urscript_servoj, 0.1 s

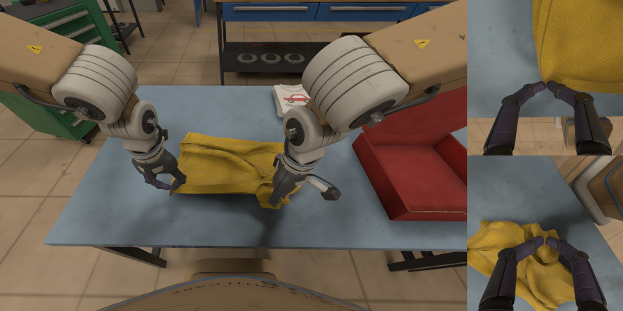R joints 116 11 -105 123 -69 14 67, 294 -118 74, -1 0 -100, -70 71 1, 1, tips 0 -10 145, 0 8 145. L joints 121 17 -123 120 -57 12 -82, 336 170 52, 0 1 -100, 0 -100 -1, 1, tips 0 11 145, 0 -7 144. Torso joints 423. Base. Head 0 52. Camera 109 -5 484, 61 0 -79, 0 -100 0
servoj([2.0267, 0.1921, -1.8369, 2.1525, -1.1959, 0.2370, 1.1696]) # right
rq_move(253) # right
set_thumb([0.000, -0.010, 0.145]) # right
set_index([0.000, 0.008, 0.145]) # right
servoj([2.1181, 0.3017, -2.1484, 2.0976, -0.9903, 0.2140, -1.4258]) # left
rq_move(254) # left
set_thumb([0.000, 0.011, 0.145]) # left
set_index([0.000, -0.007, 0.144]) # left
set_torso([0.423])
set_base([0.000, 0.000, 0.0000])
set_head([-0.0015, 0.9070])

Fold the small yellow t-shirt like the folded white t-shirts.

servoj([2.0266, 0.1946, -1.8384, 2.1503, -1.1960, 0.2374, 1.1632]) # right
rq_move(255) # right
set_thumb([0.000, -0.001, 0.141]) # right
set_index([0.000, -0.004, 0.140]) # right
servoj([2.1166, 0.2990, -2.1489, 2.0906, -0.9905, 0.2164, -1.4280]) # left
rq_move(255) # left
set_thumb([0.000, 0.003, 0.141]) # left
set_index([0.000, 0.003, 0.140]) # left
set_base([-0.022, 0.023, -0.0001])
